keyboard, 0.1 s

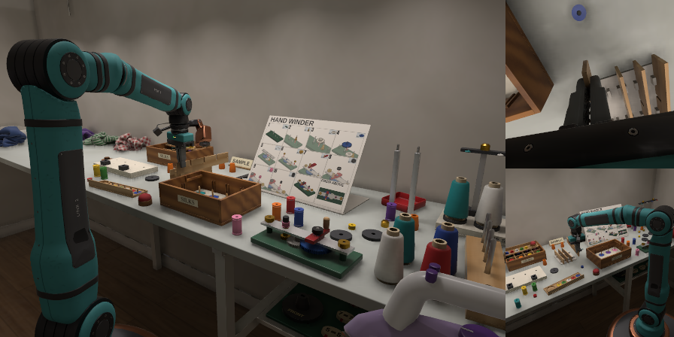R -272 323 1248, 0 100 0, -72 0 70, 4. Base. Camera 1220, 0 26 96, 100 1 0

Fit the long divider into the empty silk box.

> d2 r6 s6 e4 x4
